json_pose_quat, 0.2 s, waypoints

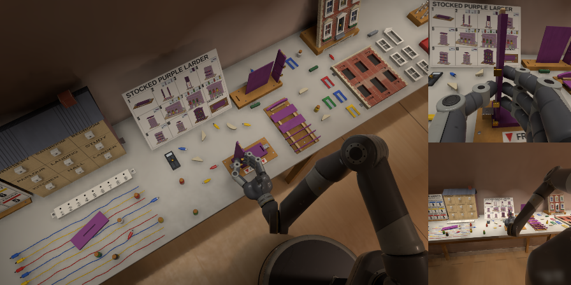R 653 -188 106, 84 -52 -18, -53 -85 0, 3, tips 0 -15 175, 30 11 178, 0 11 178, -30 12 178. Base. Camera 524 227 1300, 20 -33 -92, -84 -54 0
{"arm": {"position": [0.653, -0.188, 0.106], "rotation": [0.176, 0.738, -0.211, 0.617], "gripper": 0.003, "thumb": [0.000, -0.015, 0.175], "index": [0.030, 0.011, 0.178], "middle": [0.000, 0.011, 0.178], "ring": [-0.030, 0.012, 0.178]}, "base": [0.000, 0.000, 0.000]}

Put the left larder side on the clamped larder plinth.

{"arm": {"position": [0.653, -0.188, 0.107], "rotation": [0.175, 0.737, -0.211, 0.617], "gripper": 0.007, "thumb": [0.000, -0.018, 0.175], "index": [0.030, 0.014, 0.178], "middle": [0.000, 0.015, 0.178], "ring": [-0.030, 0.015, 0.178]}}
